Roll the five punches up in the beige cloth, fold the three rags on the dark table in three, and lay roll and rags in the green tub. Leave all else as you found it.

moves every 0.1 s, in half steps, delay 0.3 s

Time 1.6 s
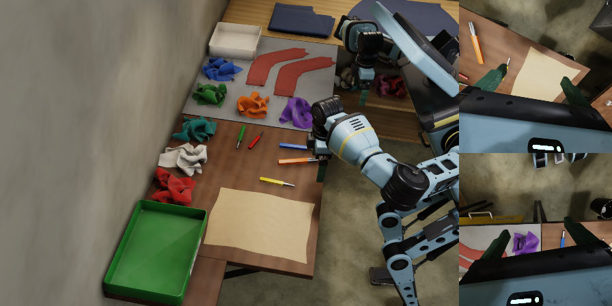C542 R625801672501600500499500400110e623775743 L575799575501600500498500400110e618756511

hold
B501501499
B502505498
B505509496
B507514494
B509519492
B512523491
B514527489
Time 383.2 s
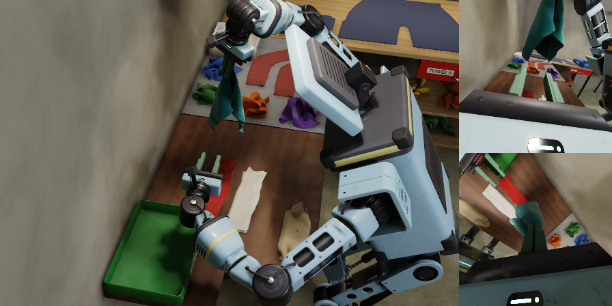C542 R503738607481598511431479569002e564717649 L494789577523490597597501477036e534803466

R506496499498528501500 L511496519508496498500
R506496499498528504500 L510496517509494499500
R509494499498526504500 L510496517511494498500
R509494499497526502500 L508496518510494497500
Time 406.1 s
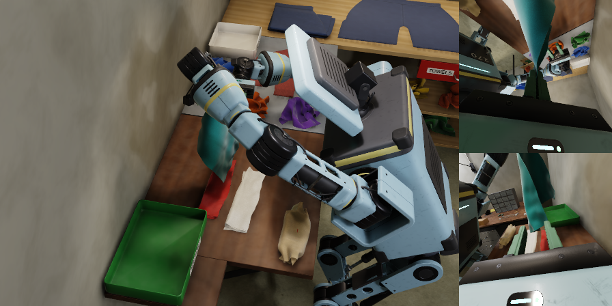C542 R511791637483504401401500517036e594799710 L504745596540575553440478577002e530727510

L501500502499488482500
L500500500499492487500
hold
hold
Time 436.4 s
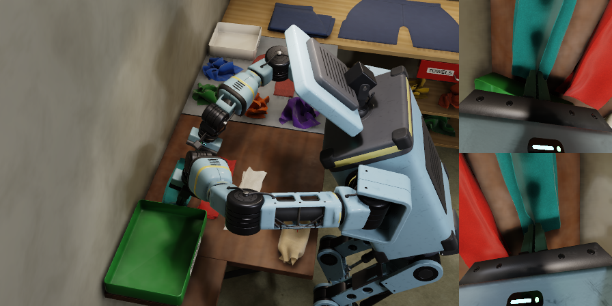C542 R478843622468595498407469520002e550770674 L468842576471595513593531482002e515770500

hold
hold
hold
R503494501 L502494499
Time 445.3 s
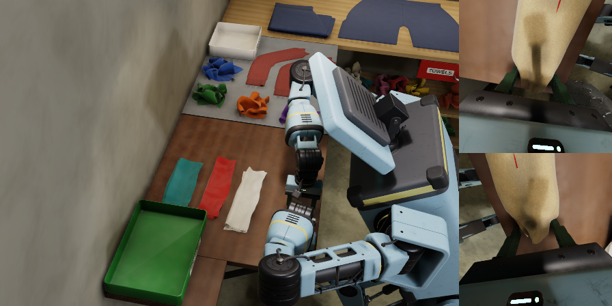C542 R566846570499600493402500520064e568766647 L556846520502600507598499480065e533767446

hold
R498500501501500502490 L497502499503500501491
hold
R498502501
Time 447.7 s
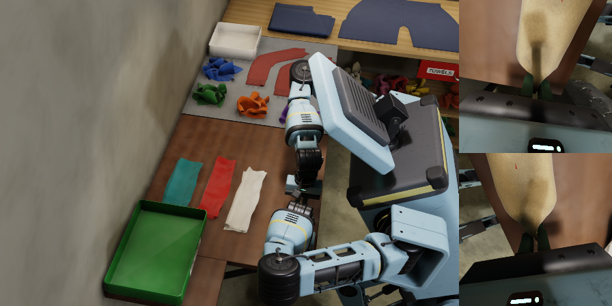C542 R566846570499600493402500520009e568767647 L555846520502600506598500480010e533767446

R498502501
hold
R498502501500500500490 L500502500500500500490
hold
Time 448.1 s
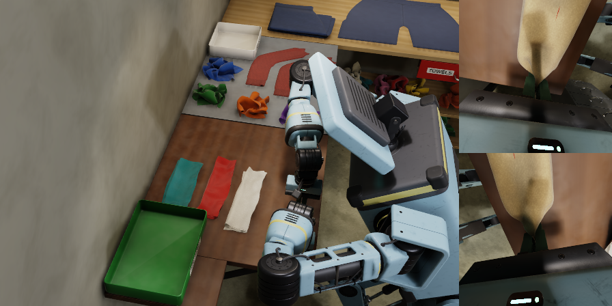C542 R566846570499600493402500520003e568767647 L555846520502600506598500480005e533767446

hold
L500500500
hold
L500502500
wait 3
R498496501 L500496500
R497490499 L500490500
R499482498 L501482502
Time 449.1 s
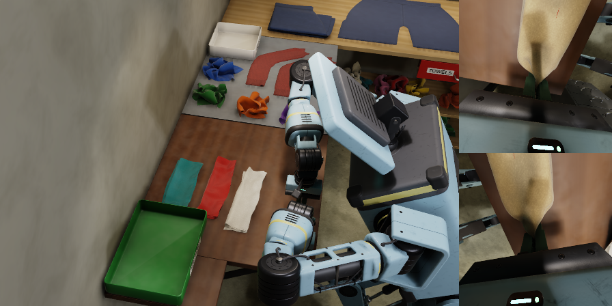C542 R566846570499600493402500520003e568767647 L555846520502600506598500480005e533767446

R501476497 L501476502
R502474499 L501472502
R502474499 L501472502
R501472497 L501472502
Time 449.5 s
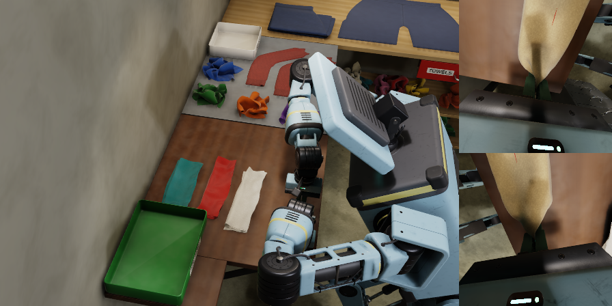C542 R566843570499600493402500520003e568765647 L555843521502600506598500480005e533765446

R499472498 L499472503
R499476498 L499472503
R499476498 L501476502
R502480499 L500484500
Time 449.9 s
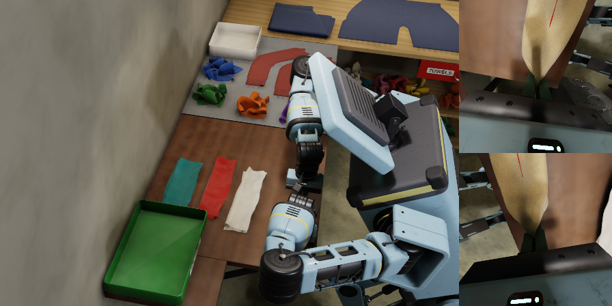C542 R566838569499600493402500520003e569762647 L555838521502600506598500480005e534763446

R502486499 L500488500
R500492500 L500492500
hold
hold
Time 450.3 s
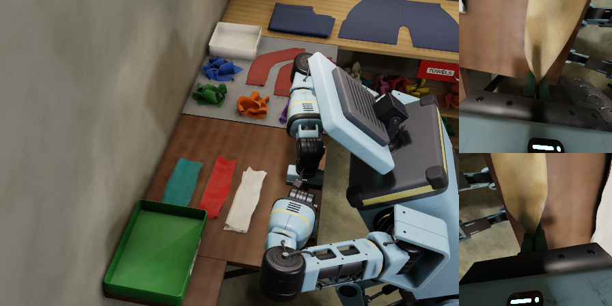C542 R566835569499600493402500520003e570760648 L555834521502600506598499480005e534761445

hold
hold
R492484498501500502500 L492484498501500502500
R482470497 L482470497e510482485
R466458494500500504500e503472494 L467458491502500503500e517474478
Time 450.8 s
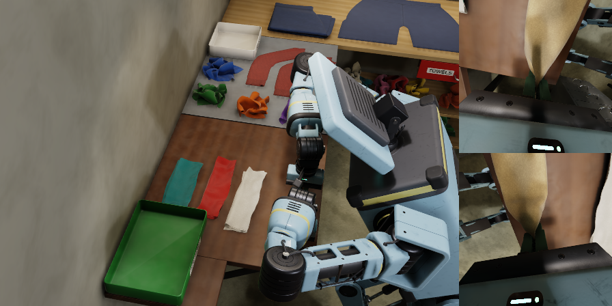C542 R566834569499600493402500520003e570760648 L555834521502600506598500480005e534760445

R456456491e501472490 L456456489502500503500e520478470
R446456487500500504500e495476484 L447458485502500503500e521484469
R443464485e493486483 L442464483500500504500
R440468484500500504500e490490478 L440470484500500504500
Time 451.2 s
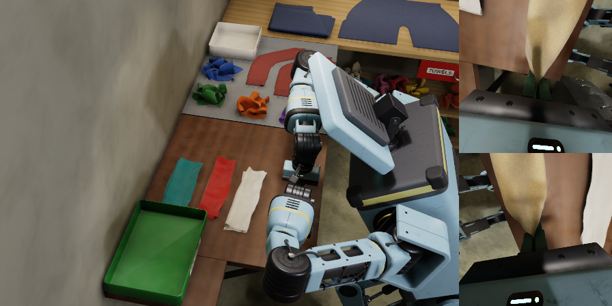C542 R560828568497600494402498520003e570756647 L550828520500600507598502479005e536757443

R440472484e489490477 L439472482
R439476482500500504500e487492473 L438476481500500504500
R436478482e485494470 L438480481
R436482482500500504500 L437482479
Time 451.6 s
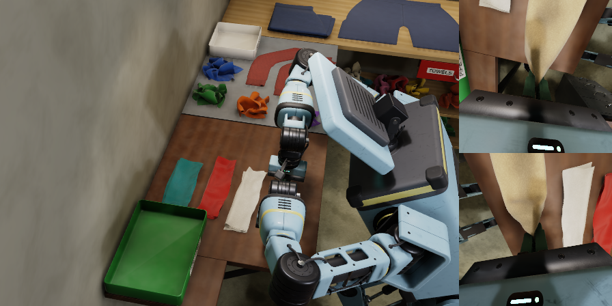C542 R546820564495600494402496520003e568752641 L536820517498600508598504479005e540755436

R436484482 L435484480502498503500
R436488482 L437488479
R436488482500500504500 L437488479500500504500
R435490480 L435490480
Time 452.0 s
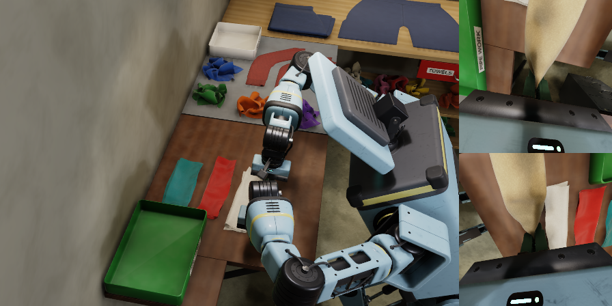C542 R534817561493600495402494520003e565752636 L524817513496600508598505479005e542755433

R433490481 L435490480
R433492481499502503500 L437492479e498502504
R436494482500502504500 L436494477500500504500e497498506
R436494482500500504500 L437494479e498500504
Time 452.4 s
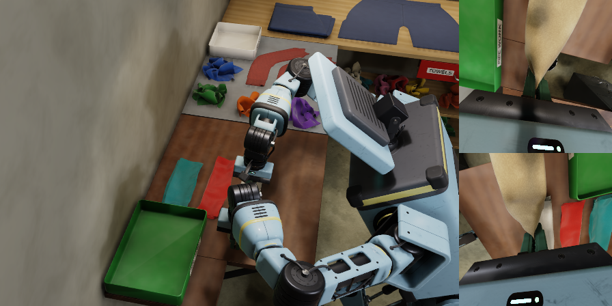C542 R520816557492600495402493520003e561753628 L510815509494599508598507480005e542757432

R436494482 L437494479e495502507
R443496482500500504500 L443496482
R452496486 L453496483
R464494491 L465496488502498503500
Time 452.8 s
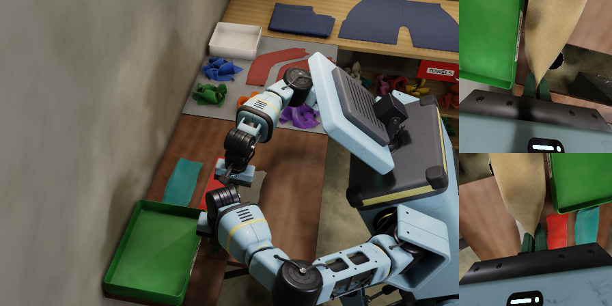C542 R504815552490599495403492521003e556756616 L494814504493599509597509479005e541757434

R475496494 L476496491
R486498496 L488496495
hold
R499496503
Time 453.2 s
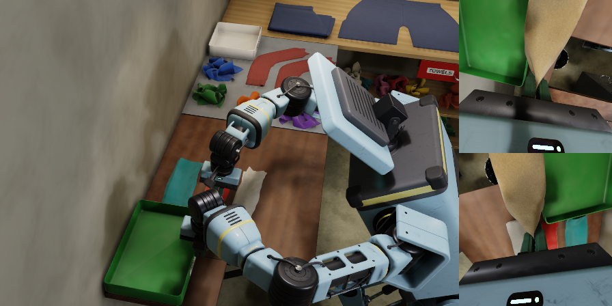C542 R496815549489599495403490521003e555758608 L486815501492599509598510480005e539759436

hold
hold
hold
B502500500
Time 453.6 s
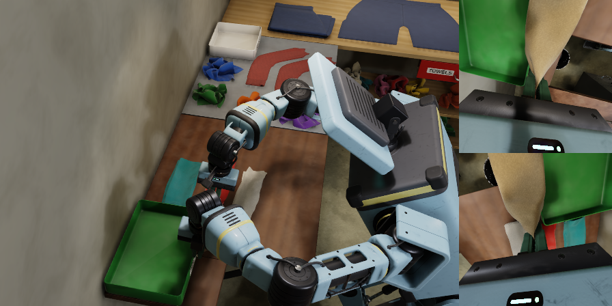C542 R495815549489599495403490521003e555758607 L485814501491599509597510480005e539759436

B512502500
B527505499
B541507499
L490504499499500498500 B548508499
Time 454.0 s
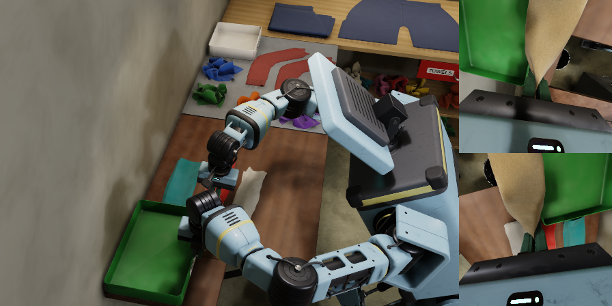C542 R495815549489599495403490521003e554758607 L485814501491599509597510480005e539759436

B546508499
B536506499
B519503499
hold
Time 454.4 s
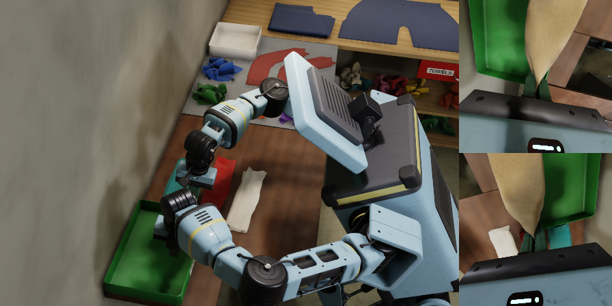C542 R476815550489599495403490521003e539758608 L466815502492599509597510480005e523759437

hold
hold
hold
hold
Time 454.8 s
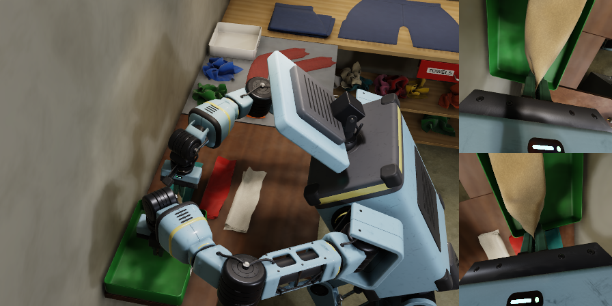C542 R469815551489599495403490521003e529758609 L459815503492599509597510480005e512759438

hold
hold
hold
hold
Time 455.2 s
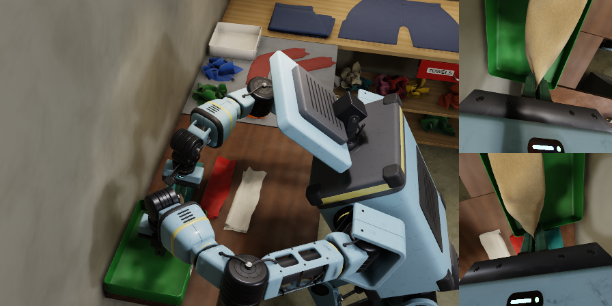C542 R470815551489599495403490521003e530758609 L459815503492599509597510480005e513758438

hold
hold
R502498499 L502498499
R499506498 L499504498
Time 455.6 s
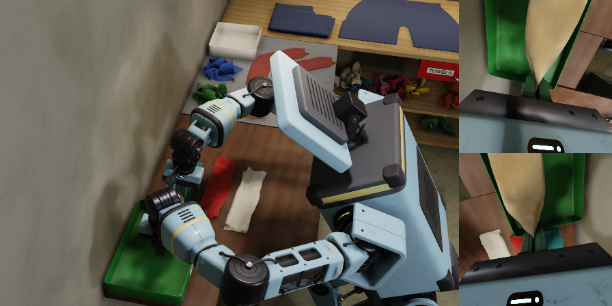C542 R470815551489599495403490521003e530758609 L460815503492599509597510480005e513758438

R494516497 L497514495
R491528496499498498500 L493528492
R492538493 L492540491501500497500
R493544492498500497500 L493546492500500496500
R496546493500500496500 L496546493500500496500
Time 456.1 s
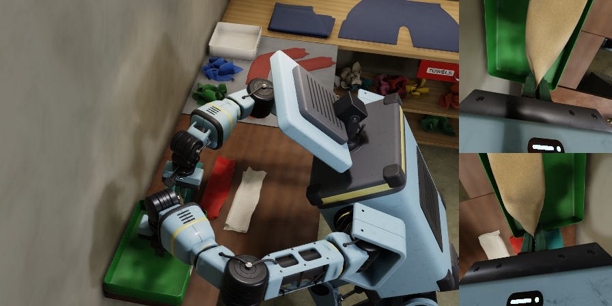C542 R469817550489599495403490521003e529760608 L459816503492599509597510480005e513759438

R503546494500500496500 L504544491500500496500
R511544491 L511542491
R517536493498500497500 L517536493498500497500
R519530496 L519530493500500496500
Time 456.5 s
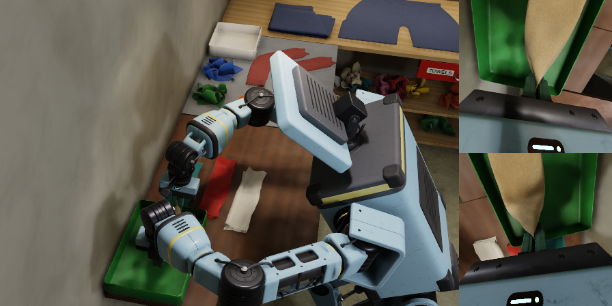C542 R468827549492600495402493521003e528766605 L458826501495600508598507479005e512764438

R519526496499500498500 L519524493
R517522497 L518522494
R513518499 L511518496e503504494
R510520501 L507518496e502498496
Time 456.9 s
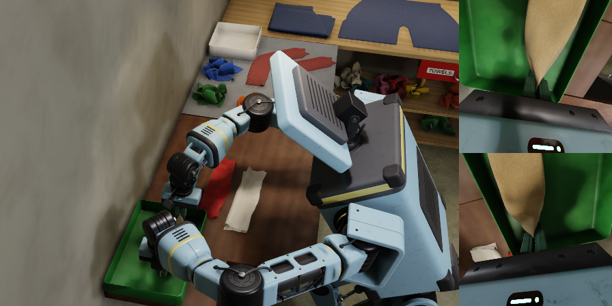C542 R471836547495600494402496521003e528771605 L461836499498600508598503479005e512769436

R504520502 L502516496500500500500e498506501
R502518503 L501516497e498510501
R502516503 L501516497e498510501
R501512502 L501512497e500502500
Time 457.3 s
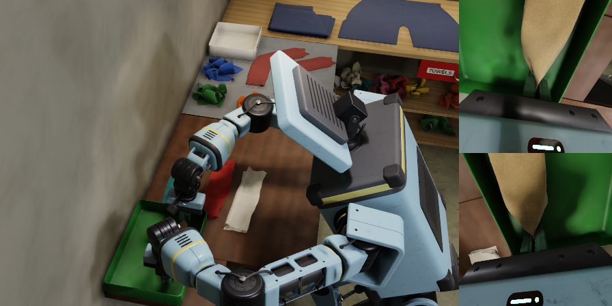C542 R473841547495600494402496521003e528773606 L463840498498600508598504480005e513770435

L499508498
R500502500
hold
hold
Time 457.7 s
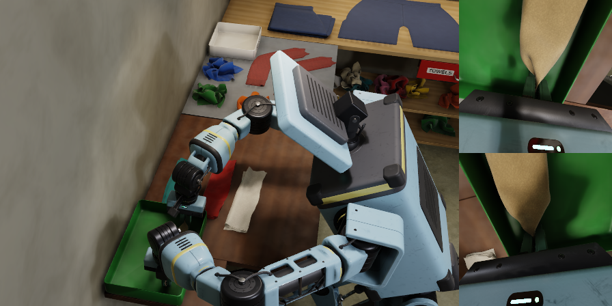C542 R474844548495600494402496521003e528774607 L463843498498600508598503480005e513771435

R500496500 L500498500
hold
L500498500
hold
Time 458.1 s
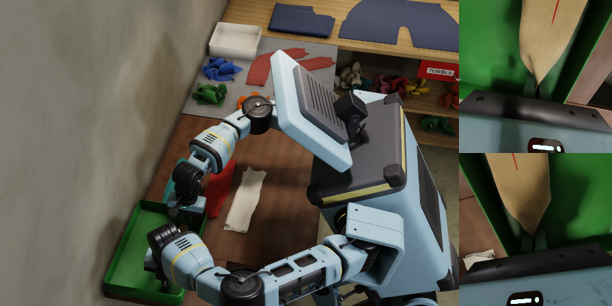C542 R474844548495600494402496520003e528774607 L463843498498600508598503480005e513771436

R500504500500500500540 L500502500500500500540
R500504500500500500540 L500502500500500500540
R500502500500500500540 L500502500500500500531
R500500500500500500528
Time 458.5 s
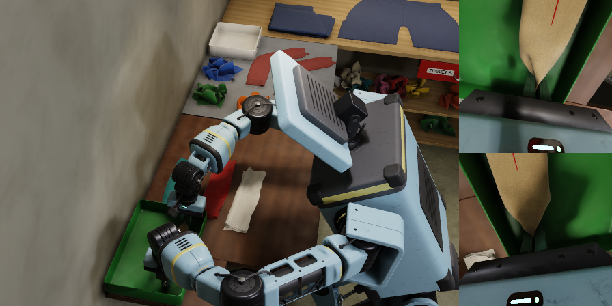C542 R474843548495600494402496521003e528774607 L463843498498600508598503480008e513771435

L500500500
hold
hold
hold
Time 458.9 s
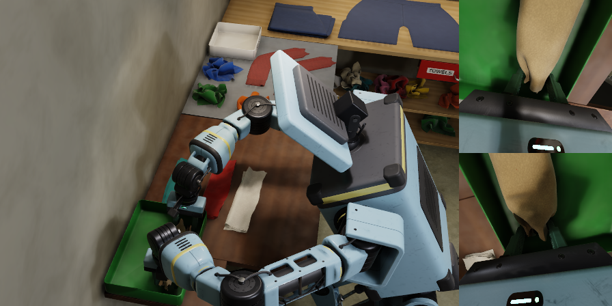C542 R474844548495600494402496521046e528775607 L463843498498600508598503480046e513771435

hold
R500488500 L500488500
R500476500 L502476499
R500460500 L502460499
R500450500 L500450500
R500438500 L500438500
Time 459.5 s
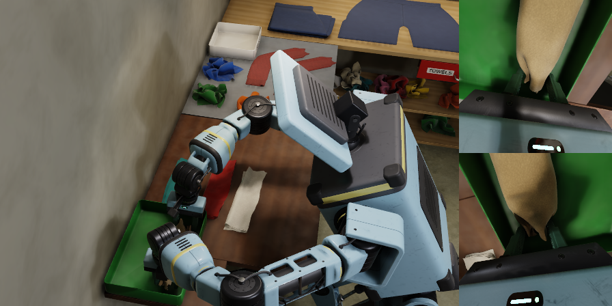C542 R474843548495600494402496520046e528774607 L463843498498600508598503480046e513770435

R500438500 L501438502
R500458500 L500460500
hold
L500500500
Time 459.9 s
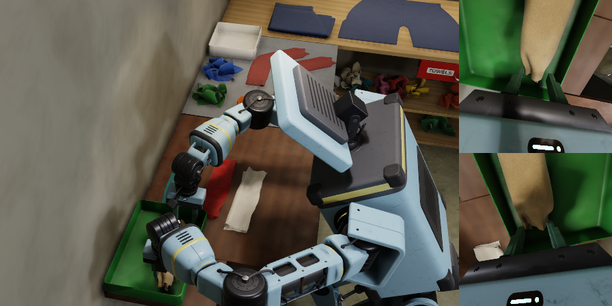C542 R473833548495600494402496521046e528769607 L463832498498600508598504480046e514766434

hold
hold
hold
hold
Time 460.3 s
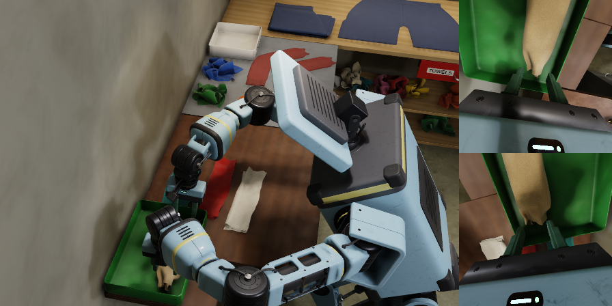C542 R473828548495600494402496521046e528766607 L463827498498600508598503480046e514765434

R519476517 L516474516
R540454537501502502500 L535450535499502503497e501472506
R554454552 L549452552e500464512
R559470558502502499497 L557472557498502501500e493476520
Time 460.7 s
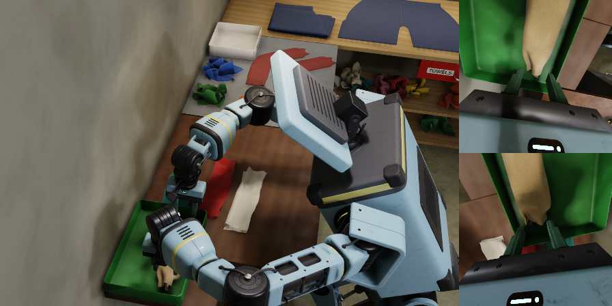C542 R474827548495600494402496520046e528766607 L464827498498600508598503480046e514765434

R560482560502502499497 L558484559498502501500e491482524
R562492563502502499500 L559490561
R565496564502502499500 L560494562
R562500563 L560498562500502500500
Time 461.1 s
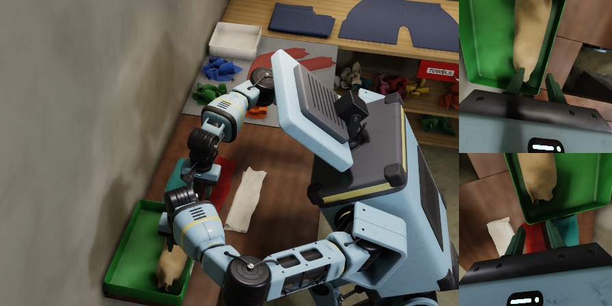C542 R485819559494600495403495522043e532759622 L474818509497600507597505478043e514759436

R562504563502502499500e542492573 L557502562499502503500
R562508563e545494569 L557506562
R562512563e547500565 L558510563500502500500
R562516563502502499500e550502561 L560516562500502500500
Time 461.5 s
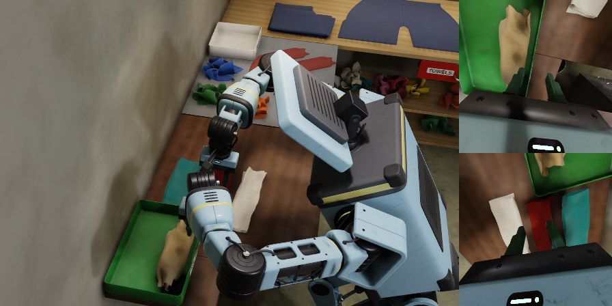C542 R501818574493600496403494523043e542756643 L489817524495600506597506477043e510755445

R561518561 L557518562
R560522560 L556520560e487492561
R560528560502500499500 L556526560500502500500
R557532557503502501497 L553532559499502503497
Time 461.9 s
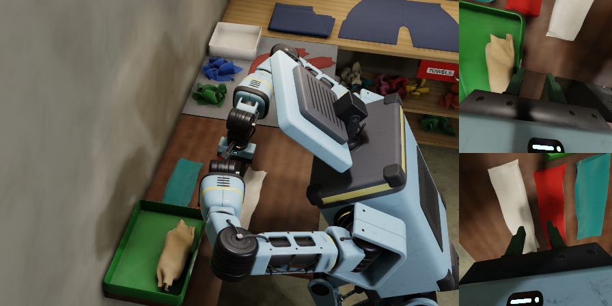C542 R512821586493600497403494524043e550756654 L500820535495600505597506476043e507755454

R556542556503502501497 L551540556
R551546551 L548546551500502500500
R540548541500502500500 L539548542500502500500
R529548529 L527546530
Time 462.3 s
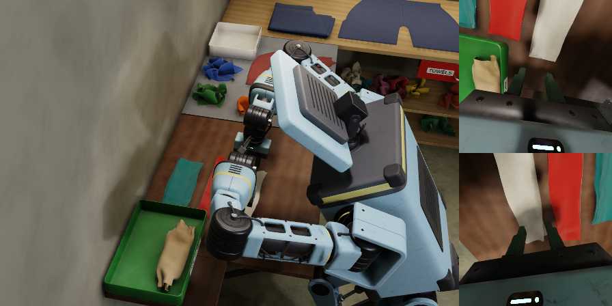C542 R525827599492600498403493525040e562760666 L512826548493600505597507475040e504754469

R520542518 L517540518501502502500
R512530512503500501500e506506503 L511530510
R505516504 L505516504
L501506502
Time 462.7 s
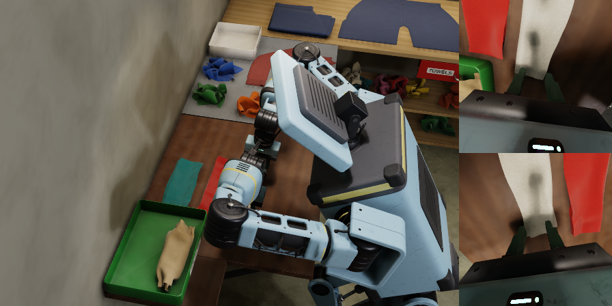C542 R533838607492600498404493526040e573767674 L519836556493600504596507475040e503759481

R500500500
hold
R500502500
R505510497 L504510500
R510518497 L508520498e499502510
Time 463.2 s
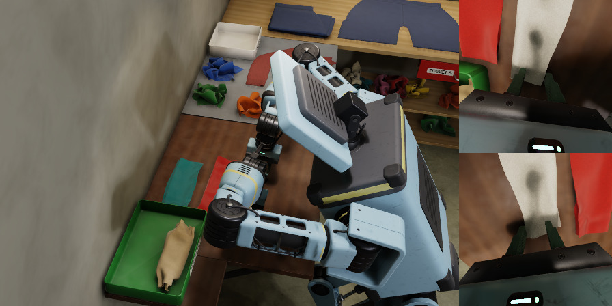C542 R534840608492600499404492526040e574767675 L520839557493600505596508474040e503762483

R510524497 L508526498e499506510
R506524499 L504524500
R502514499 L502516499
hold
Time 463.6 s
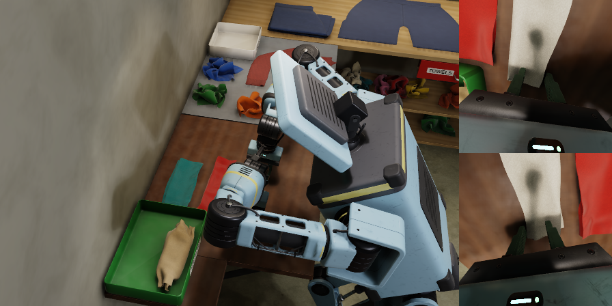C542 R536844607492600499404492526040e573769675 L521843557493600505596508474040e503763485

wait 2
R500502500 L500502500
R500504500 L500504500
R500506500 L500506500
R500506500 L500506500
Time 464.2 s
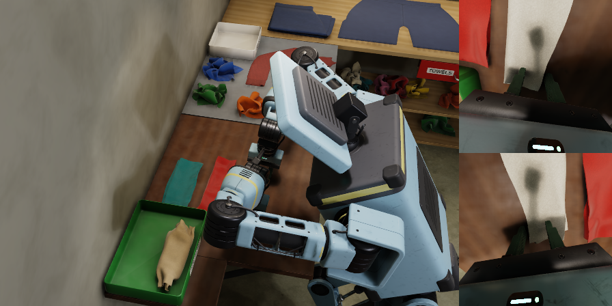C542 R536846607492600499404492526040e573771675 L522845557493600505596508474040e502764485

L500506500
hold
hold
L500506500498500501500
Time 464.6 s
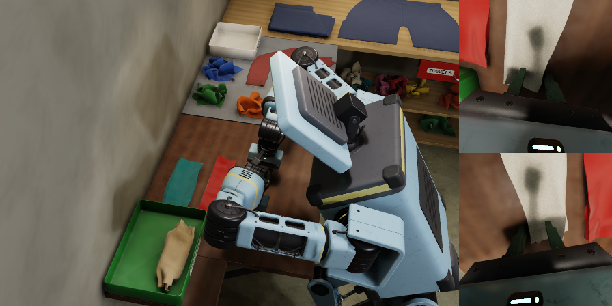C542 R536846607492600499404492526040e573771675 L522846557493600505596508474040e502765485

hold
L500506500500500500500
hold
R500506500499500498500
R500506500498500497500 L500506500500500496500
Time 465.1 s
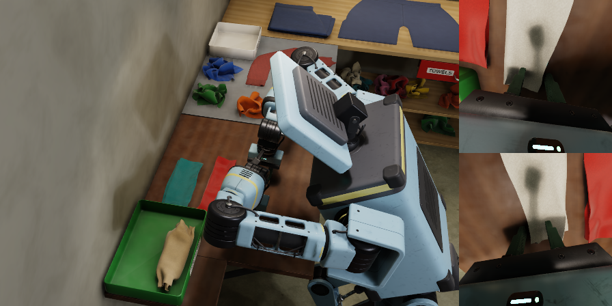C542 R536846607492600499404493526040e573771675 L522846557493600504596508474040e502765485

R500504500498500497500
hold
R500504500 L500504500500500500500
R498506501 L500506500
hold
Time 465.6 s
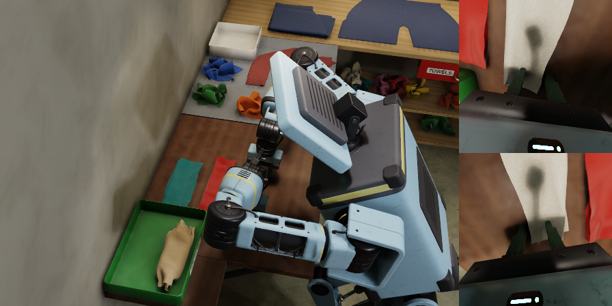C542 R536846607494600499404495526040e573771674 L522846557495600504596505474040e502765485

hold
R500506500500500500495 L500506500500500500495
hold
R498504501500500500491 L498506501501500502495
hold
R500506500499500503494 L500506500501500502494
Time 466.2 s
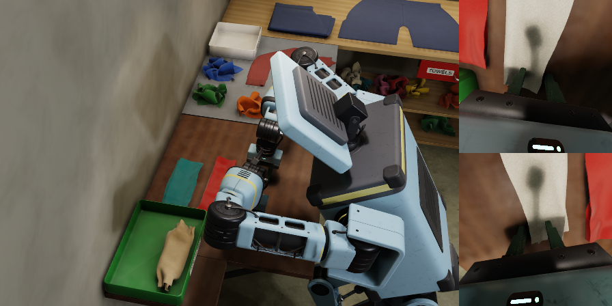C542 R536846607494600499404495526035e572771674 L522846557495600504596505474035e502765485

L500506500499500503500
R501506502501500502495 L500506500499500503495
R501506502501500502500 L500506500501500502500
R500506500499500503494 L500506500502500503495
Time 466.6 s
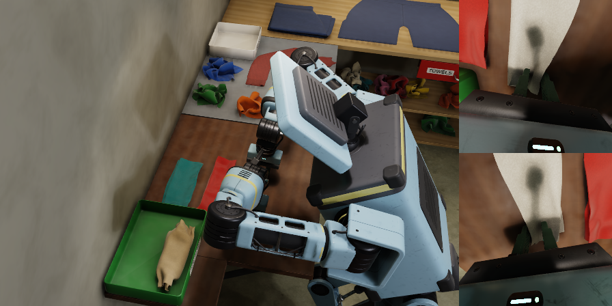C542 R536846607493600499404493526025e573771674 L522846557494600504596507474024e502765485

R500506500500502504500 L500506500500500504500
R499506503501502506494 L498506501500500504494
R499506503501500506500 L498506501501500506500
R498506501501500506497 L497506499502500508497
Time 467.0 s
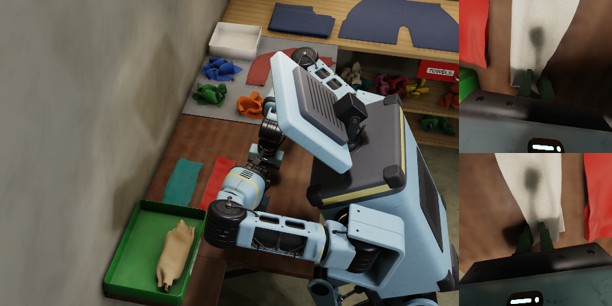C542 R536846607491600499404491526016e573771675 L522846557491600505596509474016e502765485

L497506499501500506500
R499506503501500502500
hold
hold
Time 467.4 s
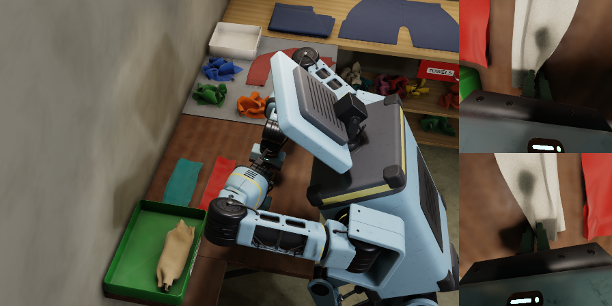C542 R536846607486599500405486526008e574772675 L522846557487599506595514474007e503764486

R499506503500500500500
hold
hold
hold
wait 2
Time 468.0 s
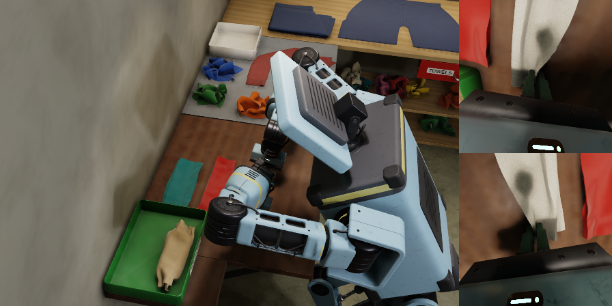C542 R536846607484599501405485526007e574772675 L522846557486599506595515474006e503764487

hold
hold
hold
L497504499
hold
L496506500
hold
hold
hold
hold
hold
hold
hold
hold
hold
hold
L497504499
hold
L497506499
R499504503
hold
R499506503
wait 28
R497496502500500500500 L496496500501498502500
R495486503501498502500 L496486500
R492474502501498502495 L493476500501496502495
R491468501501498502500 L493468500502496503500
R489464502502496503500e502474499 L491464501502496503500
